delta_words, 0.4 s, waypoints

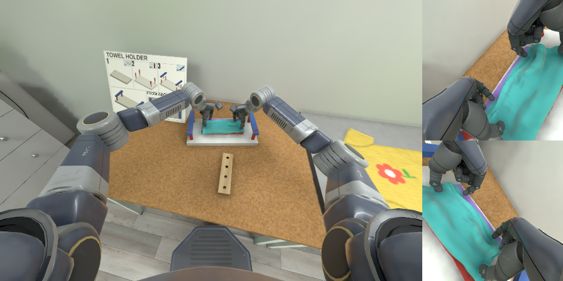R 142 524 528, 3 100 -8, -35 9 93, 37, tips 16 12 125, 15 85 126, 6 44 73, -10 40 65, -21 40 58. L -18 525 545, -3 100 -8, -40 -9 -91, 29, tips 16 -17 124, 16 -78 125, 7 -44 72, -10 -40 63, -21 -39 56. Base. Head 0 52. Camera 1374, 0 79 62, 100 0 0

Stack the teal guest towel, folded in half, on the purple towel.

R right 2 up 4 away 5 close 15t500510499i500489499m500500496r500500496l500500496 L left 3 up 4 away 1 close 7t500496500i500505500m500500496r500499497l500499498 B500500500
